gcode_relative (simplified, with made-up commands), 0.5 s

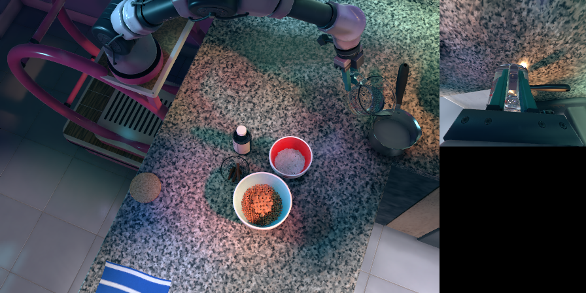R 900 40 129, 29 -12 -95, 37 93 0, 20. Camera 870 -692 1327, -21 31 -93, 92 38 -8

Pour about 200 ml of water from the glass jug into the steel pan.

G91 G1 X4.7 Y-1.3 Z11.3 A5.3 B13.0 C0.6 S0.7
